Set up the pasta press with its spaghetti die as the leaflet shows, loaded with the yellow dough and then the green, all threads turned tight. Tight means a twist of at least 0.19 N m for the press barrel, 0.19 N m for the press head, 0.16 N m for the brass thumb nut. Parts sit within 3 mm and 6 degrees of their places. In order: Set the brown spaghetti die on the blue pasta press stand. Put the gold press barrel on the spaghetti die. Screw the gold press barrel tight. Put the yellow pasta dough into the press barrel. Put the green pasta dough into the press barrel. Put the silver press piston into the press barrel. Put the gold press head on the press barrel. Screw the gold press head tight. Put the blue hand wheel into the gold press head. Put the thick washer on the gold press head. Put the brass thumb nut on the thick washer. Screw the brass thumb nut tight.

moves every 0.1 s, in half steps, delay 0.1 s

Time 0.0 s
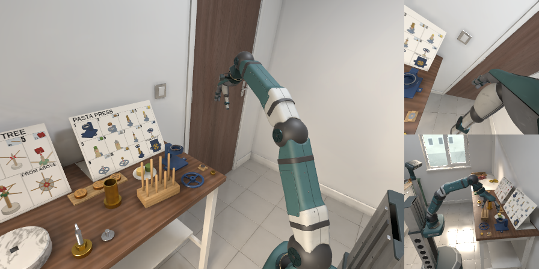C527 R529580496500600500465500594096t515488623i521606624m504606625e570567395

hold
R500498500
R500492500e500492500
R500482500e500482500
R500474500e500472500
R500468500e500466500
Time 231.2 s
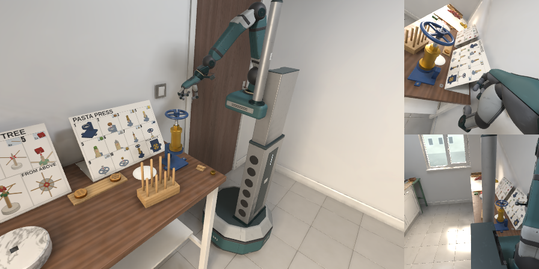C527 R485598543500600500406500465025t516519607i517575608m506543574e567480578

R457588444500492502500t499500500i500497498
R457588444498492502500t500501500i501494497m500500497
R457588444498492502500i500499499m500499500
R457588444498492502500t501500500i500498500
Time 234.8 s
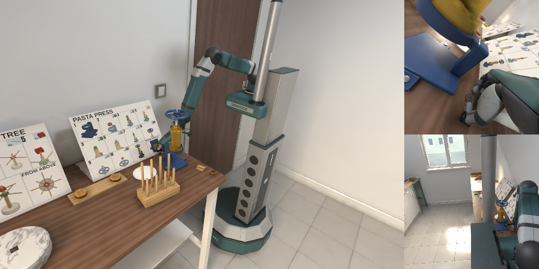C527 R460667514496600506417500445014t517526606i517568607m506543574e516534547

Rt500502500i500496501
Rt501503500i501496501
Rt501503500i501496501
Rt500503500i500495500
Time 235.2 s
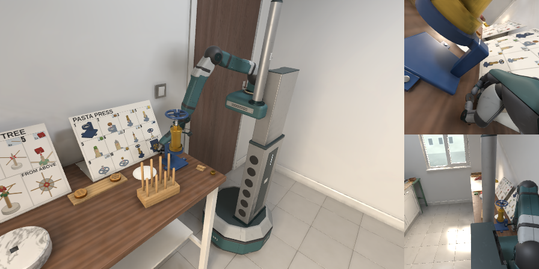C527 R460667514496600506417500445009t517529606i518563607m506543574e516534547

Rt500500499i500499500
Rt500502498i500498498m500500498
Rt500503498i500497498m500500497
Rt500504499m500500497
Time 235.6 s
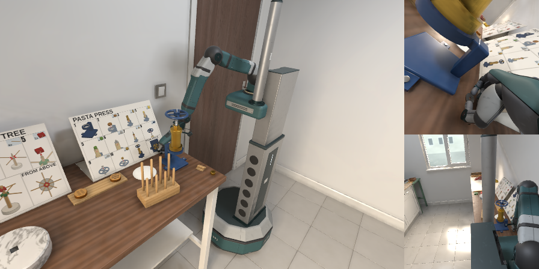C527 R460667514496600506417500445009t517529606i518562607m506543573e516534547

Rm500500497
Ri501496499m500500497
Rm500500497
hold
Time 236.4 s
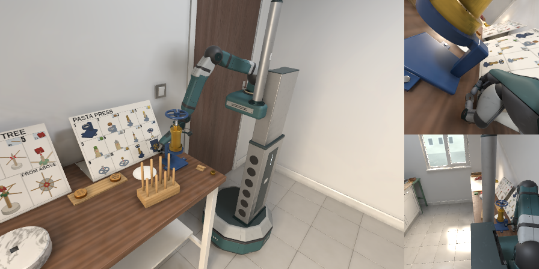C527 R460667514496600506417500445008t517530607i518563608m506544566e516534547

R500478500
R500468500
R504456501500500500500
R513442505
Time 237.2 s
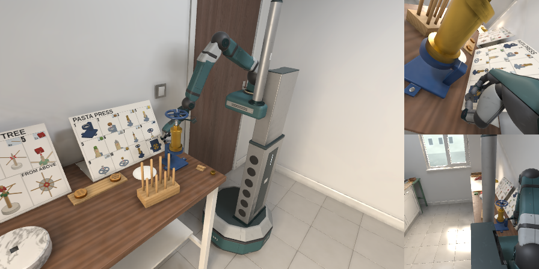C527 R465646516496600506417500444009t517530607i518563608m506545565e524517551

R535418511502498498500
R535418511
R532418507500498500500
R529416504500498500500
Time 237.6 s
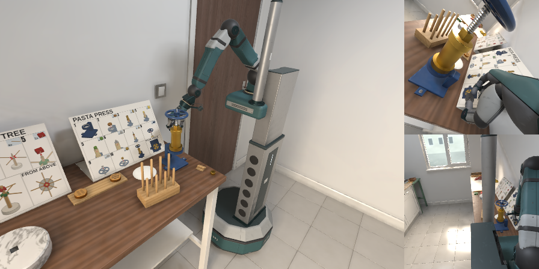C527 R472629518496600506418500443009t517530607i518563608m506545565e534502556

R527416500
R524414497500498500500
R523414491500496500500
R521414485500496500500
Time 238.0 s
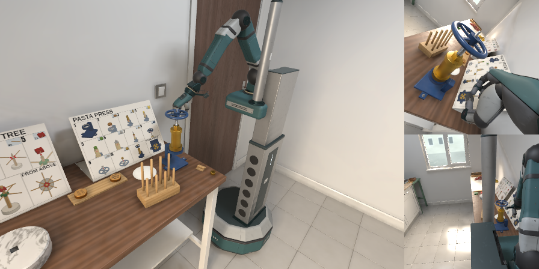C527 R478611518495600505419499442009t517530607i518563608m506545565e547491562

R520416479500496498500
R518418469500494498500
R514422460500492500500
R507430449500490500500
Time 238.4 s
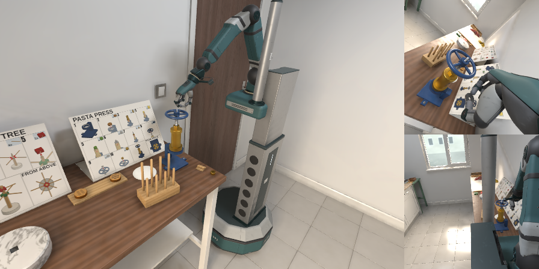C527 R482594513495600505421499438009t517530607i518563608m506545565e559484567

R498440437500490500500
R488454427500488500500
R479468423502490500500
R475480422502490498500
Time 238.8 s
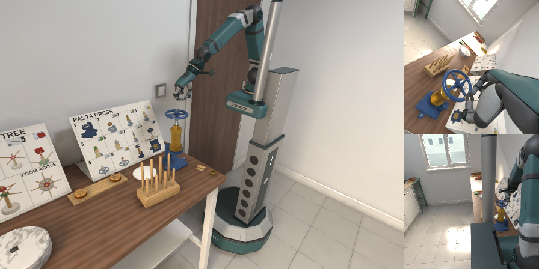C527 R480582500495600505427499432009t517530607i518563608m506545565e562483567

R476490429500492500500
R483506452500494500500
R493516477
R500514492
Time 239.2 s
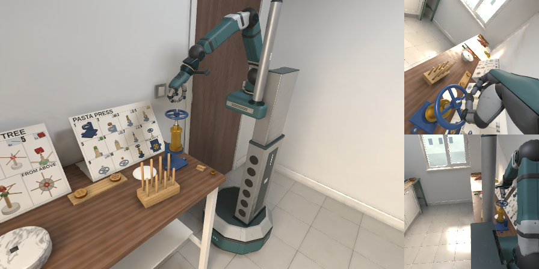C527 R476581488496600506430501429009t517530607i518563608m506545565e556487559

hold
hold
hold
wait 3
R499510504493512495500
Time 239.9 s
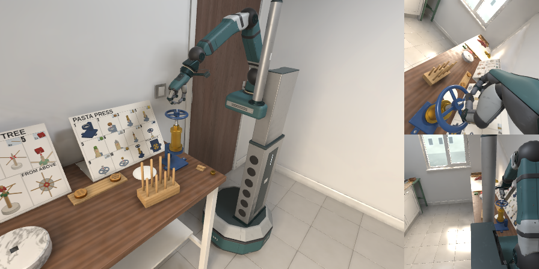C527 R476583487496600505430501429009t517530607i518563608m506545565e555488558

R497522507488524490500
R497528505488520492500
R498528502493510495500
R500524502498504498500
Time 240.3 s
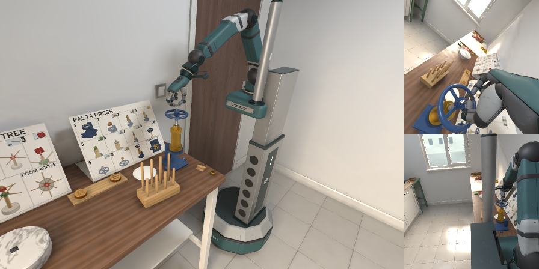C527 R476586488500600499422500437009t517530607i518563608m506545565e554489558

R498516500
hold
hold
R500500500
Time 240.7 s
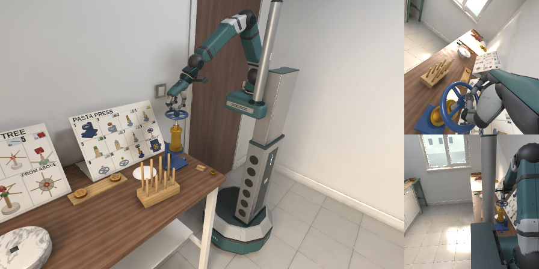C527 R476590488501600498421500438009t517530607i518562608m506545565e553490557

hold
hold
R500504500
R500510500
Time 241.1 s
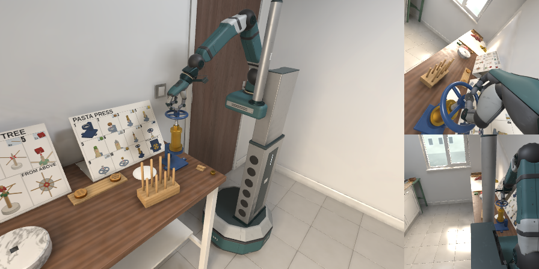C527 R476590488501600498421500438009t517530607i518562608m506545565e553490557

R500514500
R500512500
hold
hold
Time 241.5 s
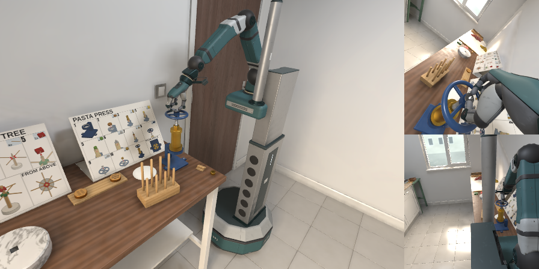C527 R476592488501600498421500438009t517530607i518562608m506545565e552491556

R500502500
hold
hold
hold
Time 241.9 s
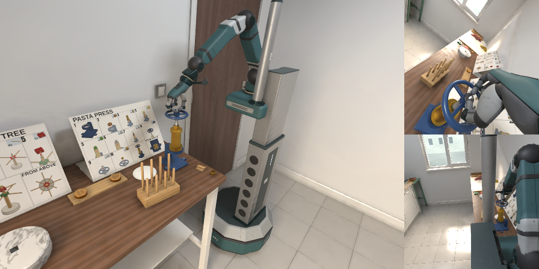C527 R476593488501600498421500438009t517530607i518562608m506545565e552491556

Rt500501499i500498499
Rt500499500i500499500
Rt500498500i500502500
Rt500495500i500505500
Rt499493501i499509500m500499502
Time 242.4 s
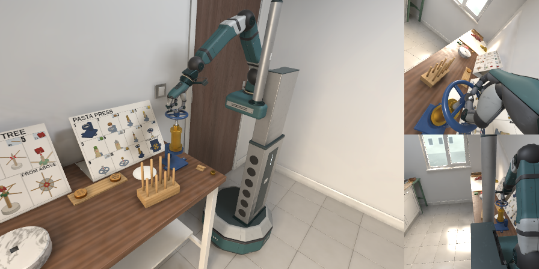C527 R476593488501600498421500438009t517529607i518563608m506545565e552491556

Rt499495500m500499505
Rm500500506
Rm500500506
Rm500500505
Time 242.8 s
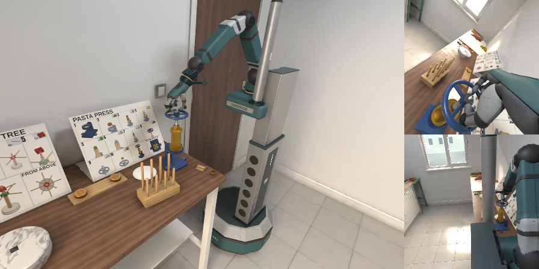C527 R476593488501600498421500438020t517523607i517571608m506544569e552491556

hold
hold
R506478499498502498500t499491504i498511506
R519460492494504499500t498486511i498514511
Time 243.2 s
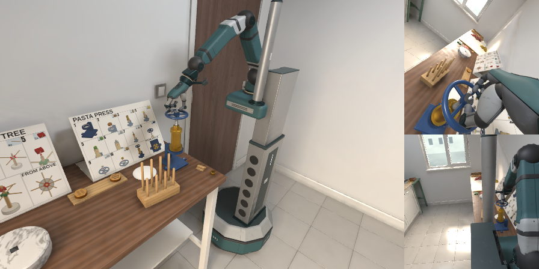C527 R476593488501600498421500438020t516522607i517571608m506544574e552491556

R548474475481510498500
R577502461470516494500t498494506i499505505
R593528459463520490500t499498502i500501501
R596544469461522488500t500499501
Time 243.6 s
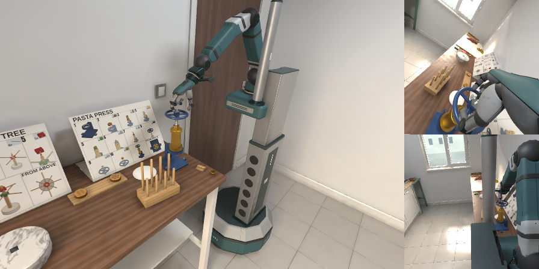C527 R485588483502599486417494445041t514509618i515586619m506544574e558487558

R590564482464520485500t501499500
R581582495470518484500t501499500
R570596501474516485500
R559602506477514487500
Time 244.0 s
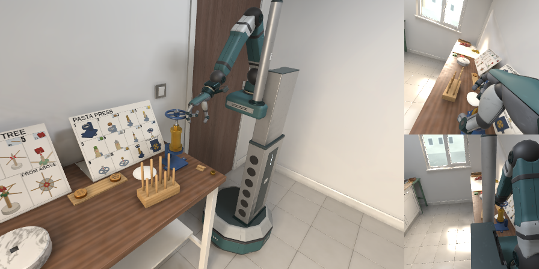C527 R503601478507592461409490460042t515508618i515586619m506544574e560488554

R551606507479512488500
R545610509479512488500
R539610508479512488500
R535612509479512486500
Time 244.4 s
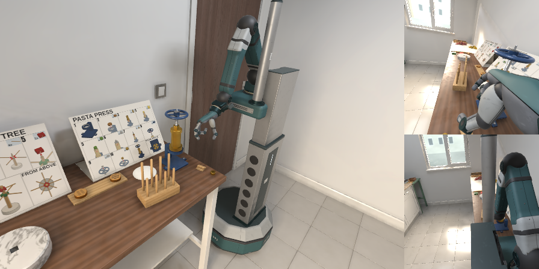C527 R514623479511583445405493470042t515507618i515586619m506544574e552499540

R531604510479512488500
R526594509481510490500
R520572508486508491500
R513552505489506494500
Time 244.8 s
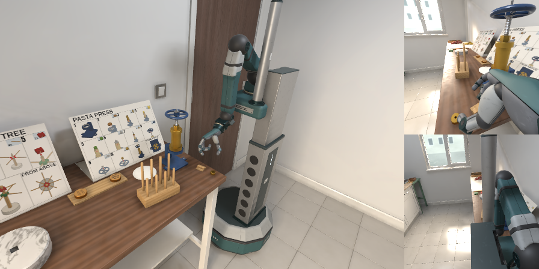C527 R521644480513573433402498479042t515507618i515586619m506544574e543520526

R507528505
hold
hold
hold
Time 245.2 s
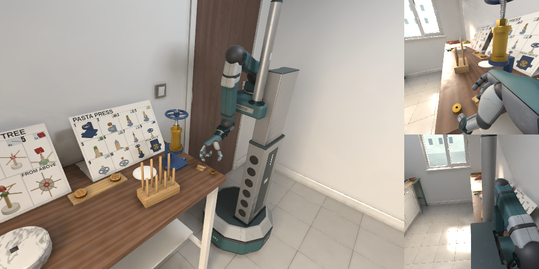C527 R523651480513569429402499482042t515507618i515586619m506544574e541529522

Ri500501501
R500500500t501495503i500506504
Rt502489505i500513505
R500500500t500485505i500515504
Rt499487502i501511501
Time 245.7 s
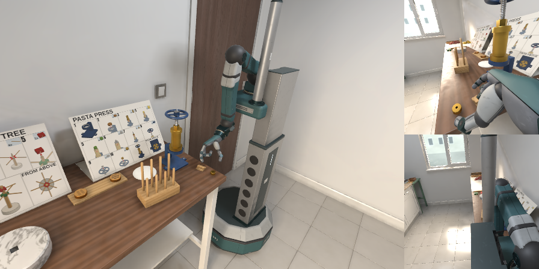C527 R523651481513569429402499481056t516499623i515597624m506544574e541529522

Rt500492499i501505499
Rt499496499
Rt500498499
hold
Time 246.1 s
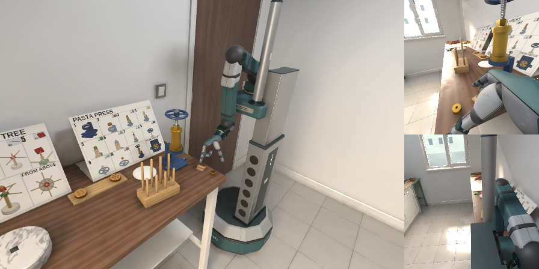C527 R522651480513570429402499481069t515488623i516602625m506544574e541529522

hold
hold
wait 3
R501506496500500498500t499518502i499489500
R502510489
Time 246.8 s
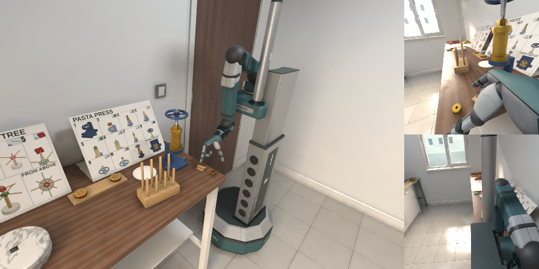C527 R522651480513569429402499482069t516488623i516601625m506544574e541529522

R503512485500498500500t500516501i500490500
R503512485500498500500t500512500i500491500
R505514487500498500500t500512500i500489500
R503514487500498500500t500506500i500490500
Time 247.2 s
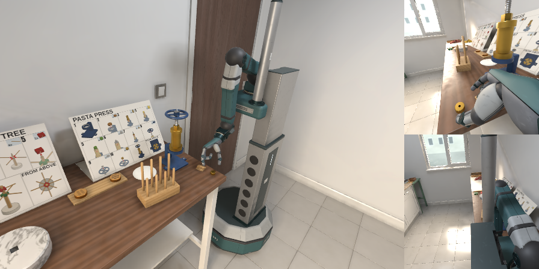C527 R523654477514569429402500480040t515510625i515586626m506544574e541532520

R503512487500498500500t500504500i500496500
R504512489t500502500i500495500
R502512491500498500500
R502514491t500503500
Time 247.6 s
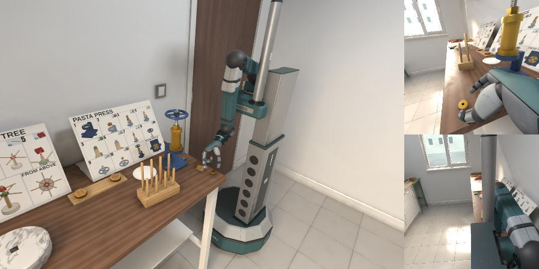C527 R524657475515569429402500479030t515515625i515577626m506544574e542534519

R502512491t500504499i500495499
R502512491500498500500t500502500i500500499
R502512491i500501500
R503514493
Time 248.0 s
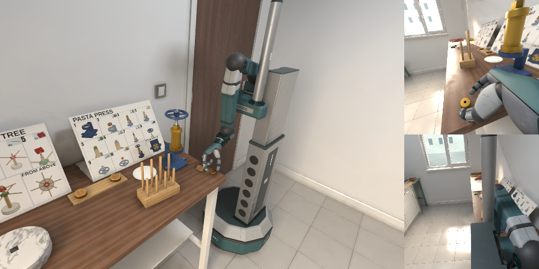C527 R524660473516569430403500478025t515518624i515574625m506544574e542537517

R503512493
R503512493500498500500
R501508496
hold
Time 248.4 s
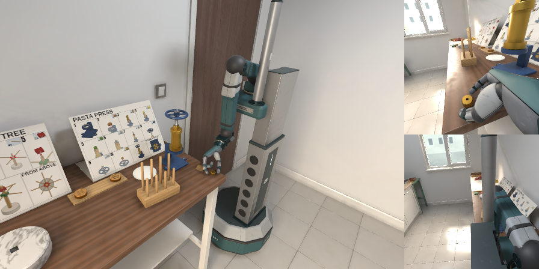C527 R525662471517569430403500477026t515518625i515575625m506544574e542540516

hold
hold
Rt500505500i500495500
hold
Rt500505500i500495500
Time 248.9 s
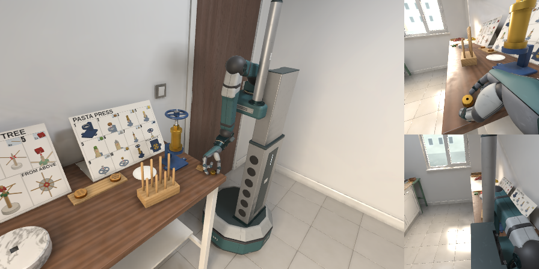C527 R525662471517569430403500477023t515520625i515573626m507544574e542540516

Rt500505500i500495500
Rt500505500i500495500
Rt500505500i500494500
Rt500505500i500494500
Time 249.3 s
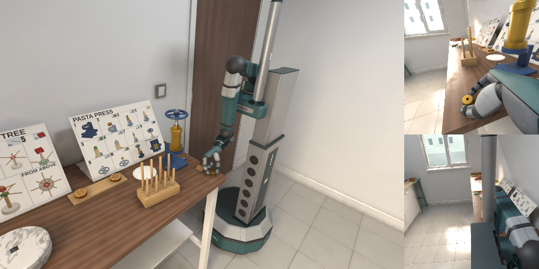C527 R525662471517569430403500477014t515526625i515567626m507544574e542540516

Rt500505500i500494500
Rt500504499i500496499
Rt501508497i502492497m500500498
Rt501513496i502487496m500500497
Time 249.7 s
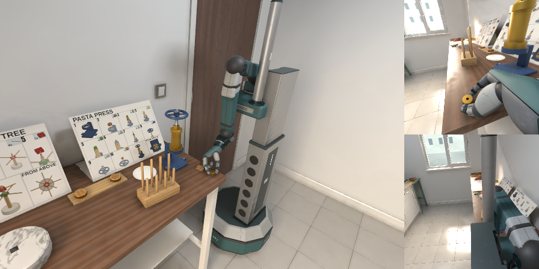C527 R525662471517569430403500477011t515528625i515565626m507544574e542540516

Ri502487496m500500497
Rt501514496m500500497
Rm500500497
Rm500500497
hold
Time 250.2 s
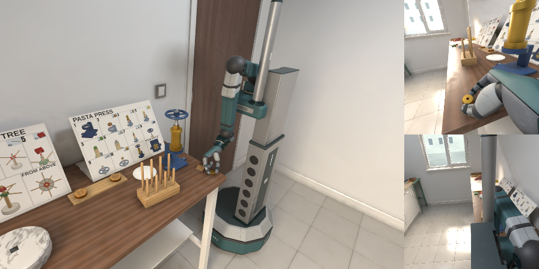C527 R525662471517569430403500477010t515529624i515564625m507544569e542540516

Ri502487496m500500497
R500488500
R500468502m500500497
R497442505500502500500
R490422512500504500500m500501498
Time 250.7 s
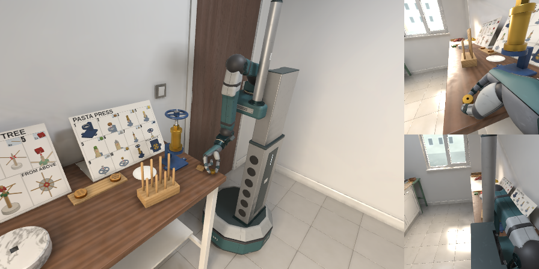C527 R525660471517569430403500477010t515529624i515564625m507544565e543537517

R486408519500504500500
R484400522500506500500
R482394522500506500500
R480394523500506500500
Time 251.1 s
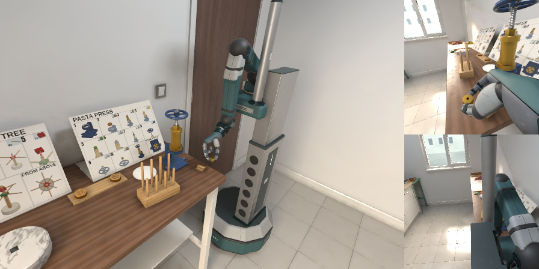C527 R522641475515569429402500480010t515529624i515564625m507545564e545519525

R478394521500506500500
R476394520500508500500
R469396519500508500500
R463398518500510500500
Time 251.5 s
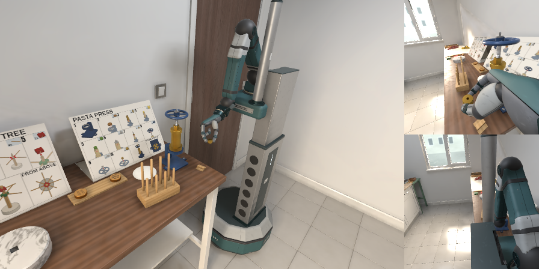C527 R517619479511569429401500485010t515529624i515564625m507545564e552499540

R453402518500510500500
R447406518502510500500
R438410518502512500500
R432416517500514500500
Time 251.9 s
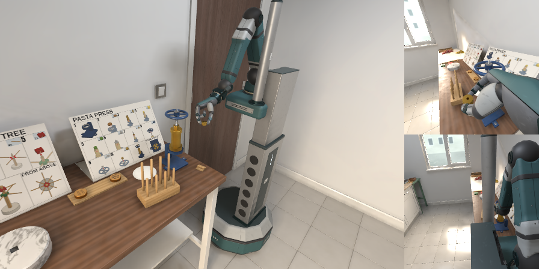C527 R508598483506570428400500492010t515529624i515564625m507545564e561486557

R423420515500514500500
R417426512500514500500
R415434512500514500500
R421442513500512500500
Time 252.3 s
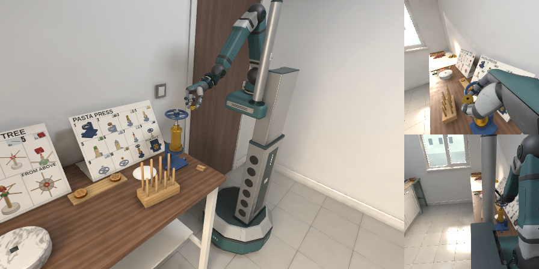C527 R492581486499570428400501502010t515529624i515564625m507545564e566482566

R435452512500510502500
R449464509500508502500
R467478507
R484490503
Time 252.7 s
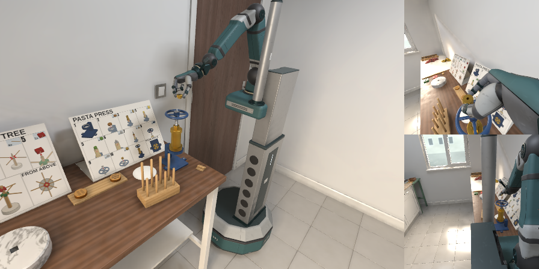C527 R478571488494570429400501510010t515529624i515564625m507545564e565482568

hold
hold
hold
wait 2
R500514502
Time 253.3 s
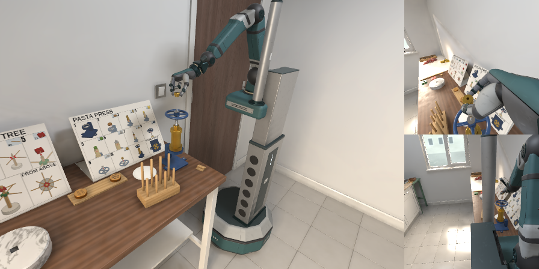C527 R476570488493570429401500510010t515529624i515564625m507545564e565482568

R498528502
R498536500
R500538500
R502538502
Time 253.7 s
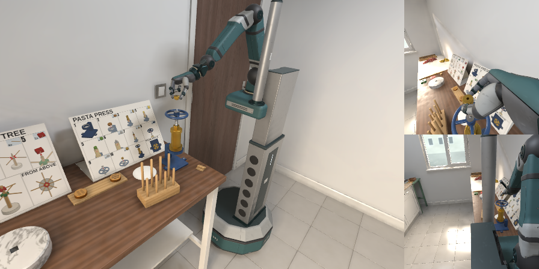C527 R476575488493570429401500510010t515529624i515564625m507545564e562483566

R500536502498502500500
R500532500
R500526500500500500500
R500520502
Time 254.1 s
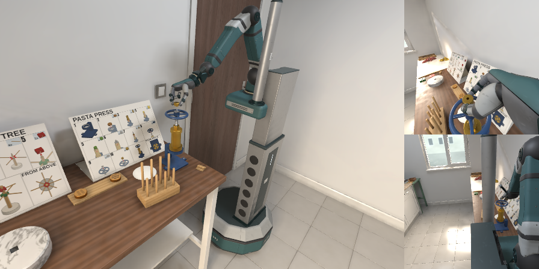C527 R476582488492569428401500511010t515529624i515564625m507545564e558486563

R500512502
R500506500
hold
hold
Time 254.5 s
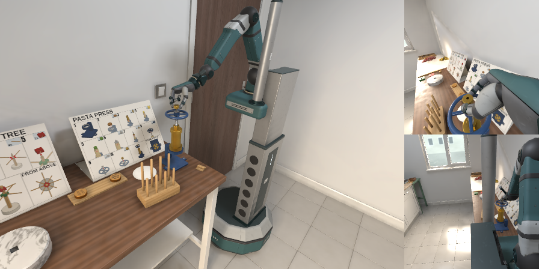C527 R476585488492569428401500511010t516529624i515564625m507545564e557486562

R500510500
R500516502
hold
R500512500t497512497m500500499
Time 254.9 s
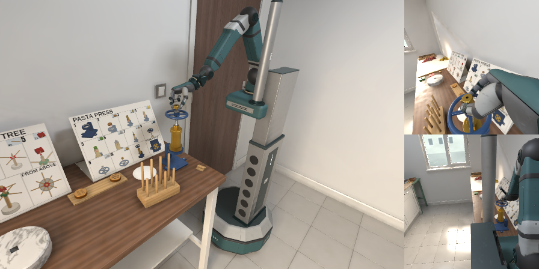C527 R476586488492569428401500511010t518529624i515564625m507545564e556487561

hold
hold
Rt500511498i501491498
R500500500t500504499i500497499
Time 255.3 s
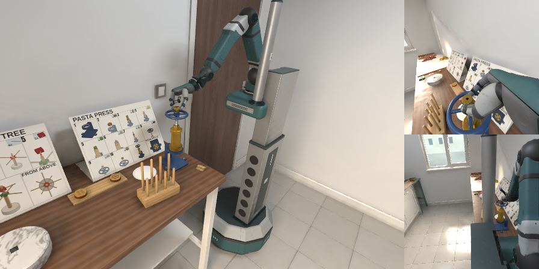C527 R476587488492570429401500511011t516527624i516562625m507545563e555487561

Rt500499500i500501500
Rt500497500i500503500
Rt500496500i500505500
Rt500493499i500510500m500498504
Rt500495499i500508500m500499506
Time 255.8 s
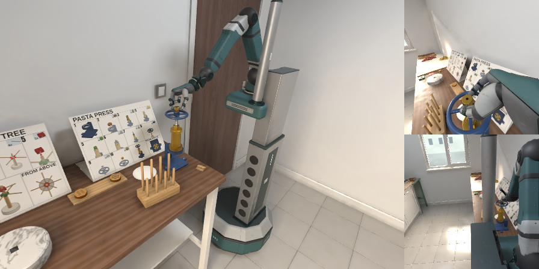C527 R476587488493570429401500511017t516523625i515567625m507545563e555487561

Rt500498500m500500506
Rm499500506
Rm499500506
hold
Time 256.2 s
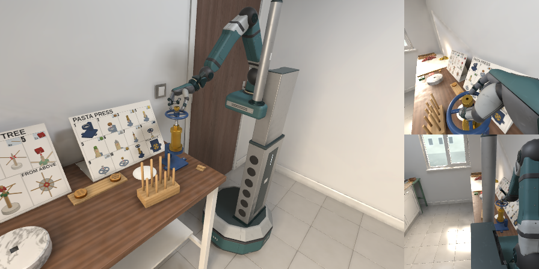C527 R476587488493570429401500511023t515520624i515574625m506543571e555487561

hold
R501496496522484507500t500504500i500496500
R500492492545466517500
R502488489560450524500t500501500i499500500
